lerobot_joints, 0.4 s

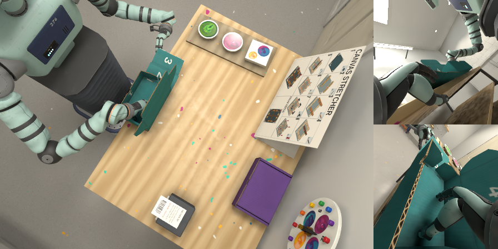R joints 42 33 -44 112 69 -82 17, 438 -34 863, 14 -5 -99, 37 93 1, 81, tips 13 -8 103, 18 90 104, 4 90 105. L joints -3 12 22 88 155 -110 -60, 346 242 838, 37 -84 -39, -16 35 -92, 42, tips 13 -12 104, 18 -67 105, 3 -67 105. Torso joints 253. Base. Camera 726 -166 1902, -9 17 -98, 86 50 1
{"right_j1.pos": 41.6, "right_j2.pos": 33.5, "right_j3.pos": -43.7, "right_j4.pos": 112.4, "right_j5.pos": 69.3, "right_j6.pos": -81.9, "right_j7.pos": 17.2, "right_grip.pos": 100, "right_thumb_x.pos": 13.2, "right_thumb_y.pos": -7.7, "right_thumb_z.pos": 102.6, "right_index_x.pos": 17.6, "right_index_y.pos": 89.7, "right_index_z.pos": 104.0, "right_middle_x.pos": 3.7, "right_middle_y.pos": 89.8, "right_middle_z.pos": 105.2, "left_j1.pos": -3.0, "left_j2.pos": 12.2, "left_j3.pos": 21.7, "left_j4.pos": 88.3, "left_j5.pos": 154.7, "left_j6.pos": -110.0, "left_j7.pos": -60.2, "left_grip.pos": 53, "left_thumb_x.pos": 12.7, "left_thumb_y.pos": -11.8, "left_thumb_z.pos": 104.2, "left_index_x.pos": 18.2, "left_index_y.pos": -66.6, "left_index_z.pos": 105.1, "left_middle_x.pos": 3.4, "left_middle_y.pos": -66.9, "left_middle_z.pos": 105.1, "t1.pos": 252.6, "forward.pos": 0.0, "left.pos": 0.0, "turn_left.pos": 0.0}

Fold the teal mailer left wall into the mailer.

{"right_j1.pos": 41.7, "right_j2.pos": 33.3, "right_j3.pos": -44.2, "right_j4.pos": 111.4, "right_j5.pos": 69.5, "right_j6.pos": -82.2, "right_j7.pos": 16.9, "right_grip.pos": 86, "right_thumb_x.pos": 13.7, "right_thumb_y.pos": -5.1, "right_thumb_z.pos": 103.1, "right_index_x.pos": 17.8, "right_index_y.pos": 89.2, "right_index_z.pos": 104.4, "right_middle_x.pos": 4.6, "right_middle_y.pos": 85.7, "right_middle_z.pos": 106.7, "left_j1.pos": -2.1, "left_j2.pos": 12.7, "left_j3.pos": 18.1, "left_j4.pos": 106.7, "left_j5.pos": 143.5, "left_j6.pos": -97.1, "left_j7.pos": -49.7, "left_grip.pos": 52, "left_thumb_x.pos": 12.8, "left_thumb_y.pos": -12.4, "left_thumb_z.pos": 104.2, "left_index_x.pos": 18.2, "left_index_y.pos": -66.7, "left_index_z.pos": 105.1, "left_middle_x.pos": 3.4, "left_middle_y.pos": -67.1, "left_middle_z.pos": 104.7, "t1.pos": 251.8, "forward.pos": 0.1, "left.pos": 0.0, "turn_left.pos": 0.0}
